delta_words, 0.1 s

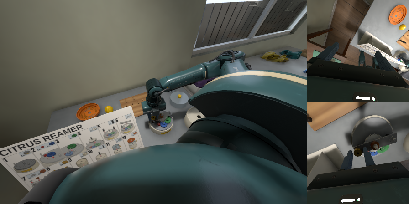R 0 477 317, -1 100 0, 96 1 27, 32. L -552 130 64, 0 100 0, 74 0 67, 110. Base. Head -42 48. Camera 1382, 0 74 67, 100 0 0

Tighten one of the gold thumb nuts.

R right 0 ccw 28 L right 0 B500500500
